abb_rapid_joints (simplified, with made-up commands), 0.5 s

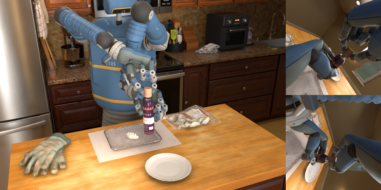R joints 118 -16 65 64 -9 -28 -111, 611 467 291, 51 51 -69, -70 71 0, 16, tips 26 46 198, 30 103 200, 11 72 102, -19 69 91. L joints 124 9 13 131 -121 -97 -103, 613 476 181, 91 34 -25, 34 -94 -4, 43, tips 27 -38 198, 37 -106 199, 7 -108 199, -22 -107 193. Torso joints 328. Camera 1770 990 788, -84 -39 -38, -42 91 -2
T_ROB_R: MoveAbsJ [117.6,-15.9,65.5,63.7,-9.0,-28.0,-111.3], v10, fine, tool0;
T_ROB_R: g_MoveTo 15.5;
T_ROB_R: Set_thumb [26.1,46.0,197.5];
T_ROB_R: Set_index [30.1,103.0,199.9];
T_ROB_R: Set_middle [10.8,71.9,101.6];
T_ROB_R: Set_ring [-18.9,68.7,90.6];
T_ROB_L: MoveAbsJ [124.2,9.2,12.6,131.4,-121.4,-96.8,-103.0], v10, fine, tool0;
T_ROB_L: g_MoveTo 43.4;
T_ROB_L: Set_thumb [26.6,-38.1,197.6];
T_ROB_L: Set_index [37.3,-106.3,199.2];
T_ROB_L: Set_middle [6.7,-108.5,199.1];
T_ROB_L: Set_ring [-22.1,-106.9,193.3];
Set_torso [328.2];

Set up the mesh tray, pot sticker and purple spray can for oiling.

T_ROB_R: MoveAbsJ [119.7,-15.9,66.1,62.5,-8.6,-30.4,-109.9], v60, fine, tool0;
T_ROB_R: g_MoveTo 0.2;
T_ROB_R: Set_thumb [30.8,83.6,184.6];
T_ROB_R: Set_index [35.1,64.4,184.9];
T_ROB_R: Set_middle [10.8,71.9,101.5];
T_ROB_R: Set_ring [-18.9,68.8,90.5];
T_ROB_L: g_MoveTo 28.3;
T_ROB_L: Set_thumb [25.1,-76.1,186.7];
T_ROB_L: Set_index [36.8,-85.1,193.2];
T_ROB_L: Set_middle [7.9,-97.3,195.5];
T_ROB_L: Set_ring [-21.8,-101.3,191.9];
